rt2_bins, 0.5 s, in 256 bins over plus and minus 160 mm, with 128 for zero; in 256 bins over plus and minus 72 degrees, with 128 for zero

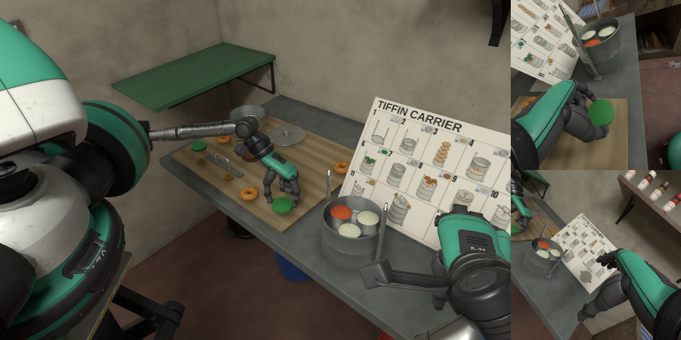R 651 38 278, 8 38 -92, 20 90 39, 96, tips 15 -12 123, 21 106 124, 4 106 125, -13 107 122, -28 104 102. L 375 394 53, -6 -25 -97, -99 15 2, 34, tips 15 -14 124, 15 -82 125, 6 -44 69, -10 -40 61, -21 -39 55. Base. Camera 483 -313 706, -19 78 -60, 98 16 -10

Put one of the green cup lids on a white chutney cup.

0 128 128 128 128 128 128 0 128 128 128 128 128 128 128 128 128 128 128 128 128 128 128 147 113 214 128 128 128 204 128 128 128 128 128 128 128 128 126 128 128 127 128 127 126 128 128 128
